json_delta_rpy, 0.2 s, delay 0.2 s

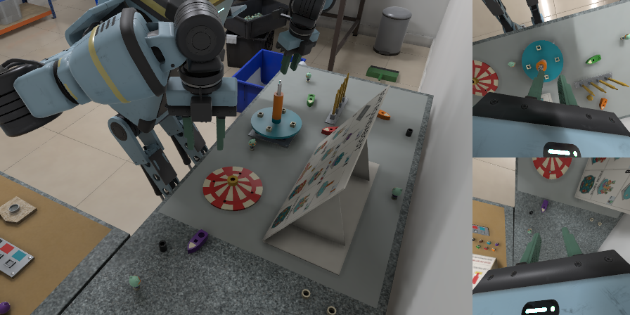R 398 -417 1129, -1 0 -100, 89 46 -1, 42. L 364 103 1028, -21 11 -97, 45 89 0, 28. Base. Camera 687 -847 1549, -35 66 -66, 88 47 0

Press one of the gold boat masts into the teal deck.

{"left": {"position": {"x": 28.4, "y": 28.8, "z": -20.2}, "rotation": {"roll": -1.3, "pitch": -3.0, "yaw": 6.5}}}
